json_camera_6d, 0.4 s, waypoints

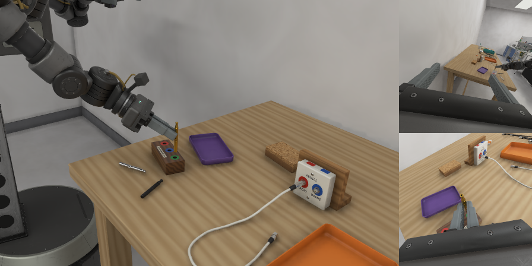R -69 1 956, 82 53 19, -4 38 -92, 8. L -278 -506 1471, 78 36 -51, -62 36 -69, 110. Camera 529, 3 -89 -45
{"right": {"position": [-0.069, 0.001, 0.956], "rotation": [0.564, -0.754, -0.337, -0.036, 0.385, -0.922], "gripper": 0.008}, "left": {"position": [-0.278, -0.506, 1.471], "rotation": [0.061, -0.860, -0.506, -0.620, 0.365, -0.695], "gripper": 0.110}}

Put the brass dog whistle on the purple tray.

{"right": {"position": [-0.049, -0.016, 0.972], "rotation": [0.626, -0.775, 0.086, 0.291, 0.130, -0.948], "gripper": 0.001}, "left": {"position": [-0.278, -0.506, 1.471], "rotation": [0.061, -0.860, -0.506, -0.620, 0.365, -0.695], "gripper": 0.110}}
